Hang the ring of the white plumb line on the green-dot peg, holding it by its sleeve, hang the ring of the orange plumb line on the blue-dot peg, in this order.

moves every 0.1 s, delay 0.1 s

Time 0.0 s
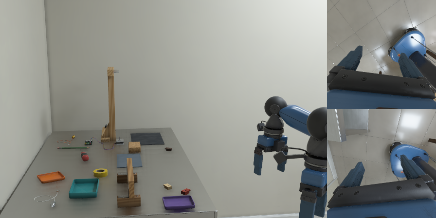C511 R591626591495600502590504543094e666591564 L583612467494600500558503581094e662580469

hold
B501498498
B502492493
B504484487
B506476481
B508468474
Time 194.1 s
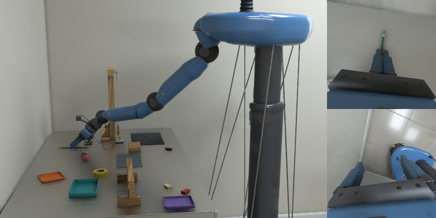C511 R649652873501600505559504419094e635618795 L375656782427568498498500600006e490591759

hold
L500500500501501500510
hold
hold
hold
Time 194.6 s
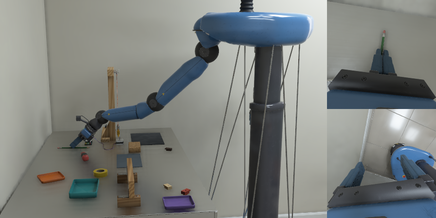C511 R649652873501600505559504419094e635618795 L375656782427568500499499600006e490591758

hold
hold
L500499500
L500497500
L501495500
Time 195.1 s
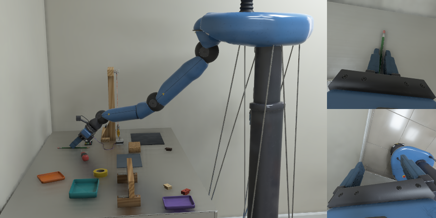C511 R649652873501600505559504419094e635618795 L375656782427568500499500600016e490591758

L501493500
L500493500
L499495501
L500498502500500500497
L500499503
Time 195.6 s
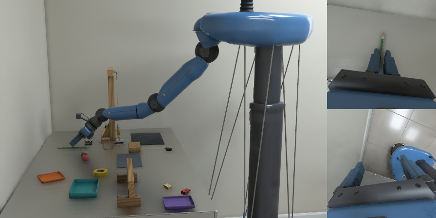C511 R649652873501600505559504419094e635618795 L375653782427568500499499600016e491592758

L500500503
hold
hold
L500499500500500500497
hold
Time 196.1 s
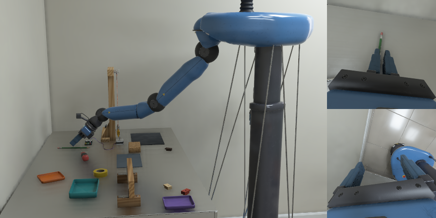C511 R649652873501600505559504419094e635618795 L375653783427568500499499600010e491592759

L500499500500500500497
hold
L500500500500500500497
hold
hold
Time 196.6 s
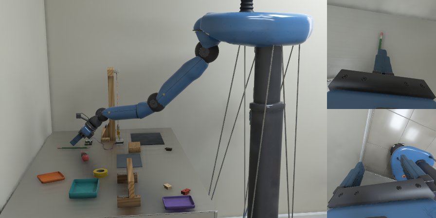C511 R649652873501600505559504419094e635618795 L375653784427568500499500600000e491592759

hold
hold
hold
hold
hold
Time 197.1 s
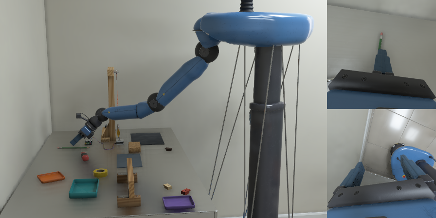C511 R649652873501600505559504419094e635618795 L375653784427568500499499600000e491592759

hold
hold
hold
hold
hold
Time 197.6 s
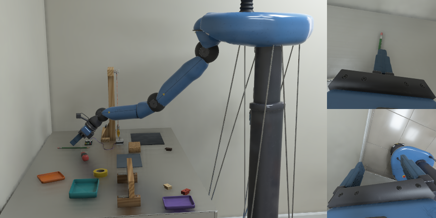C511 R649652873501600505559504419094e635618795 L375653784427568500499499600000e491592759

hold
hold
hold
hold
hold
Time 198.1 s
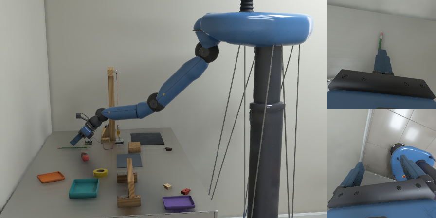C511 R649652873501600505559504419094e635618795 L375653784427568500499499600000e491592759

hold
hold
hold
hold
hold
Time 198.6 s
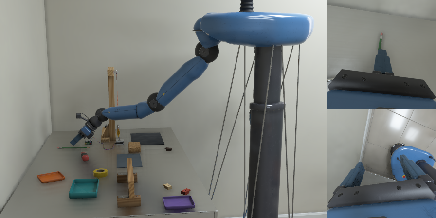C511 R649652873501600505559504419094e635618795 L375653784427568500499499600000e491592759

hold
hold
hold
hold
hold
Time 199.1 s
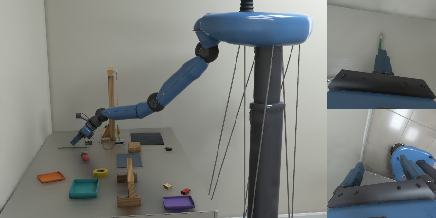C511 R649652873501600505559504419094e635618795 L375653784427568500499499600000e491592759

hold
hold
hold
hold
hold
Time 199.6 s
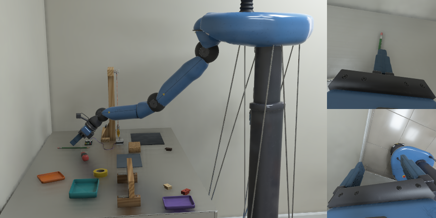C511 R649652873501600505559504419094e635618795 L375653784427568500499499600000e491592759

hold
hold
hold
hold
hold
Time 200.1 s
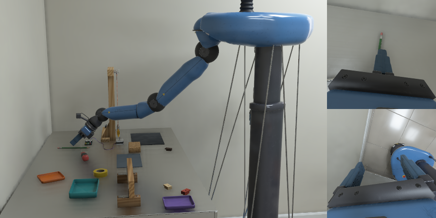C511 R649652873501600505559504419094e635618795 L375653784427568500499499600000e491592759

hold
hold
hold
hold
hold
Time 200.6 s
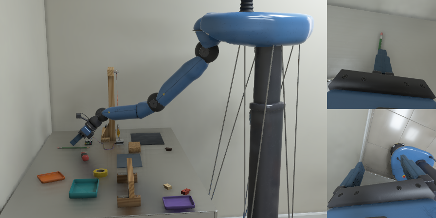C511 R649652873501600505559504419094e635618795 L375653784427568500499499600000e491592759

hold
hold
hold
hold
hold
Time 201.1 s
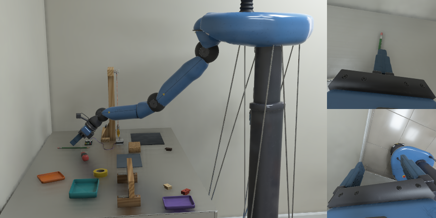C511 R649652873501600505559504419094e635618795 L375653784427568500499499600000e491592759

hold
hold
hold
hold
hold
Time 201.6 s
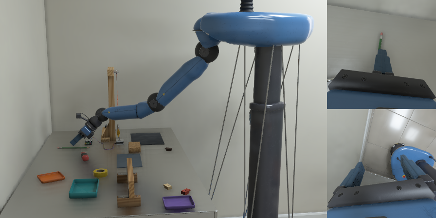C511 R649652873501600505559504419094e635618795 L375653784427568500499499600000e491592759

hold
hold
hold
hold
hold
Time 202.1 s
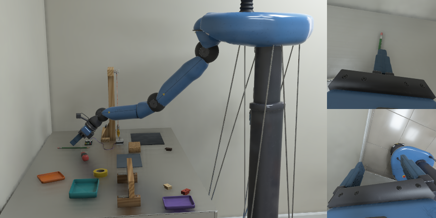C511 R649652873501600505559504419094e635618795 L375653784427568500499499600000e491592759

hold
hold
hold
hold
hold
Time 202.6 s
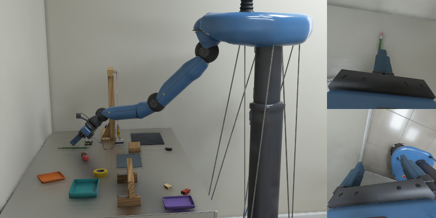C511 R649652873501600505559504419094e635618795 L375653784427568500499499600000e491592759

hold
L500502499
L500504498499499501500
L500504499
L500503500500500500500
